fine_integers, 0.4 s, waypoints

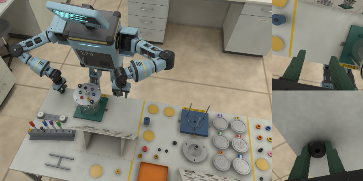R 247 -271 15, -1 0 -100, 97 -23 -1, 28. L 389 283 314, 0 0 -100, 0 -100 0, 45. Base. Camera 1203 547 1539, -58 -12 -81, -21 98 0
24676,-27121,1509,-24623,-19429,115,2816,38887,28303,31366,31404,76,76,4478,0,0,0

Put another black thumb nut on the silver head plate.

26615,-24381,7813,-22903,-21437,72,116,38871,28292,31393,31403,74,77,4478,2,6,-2
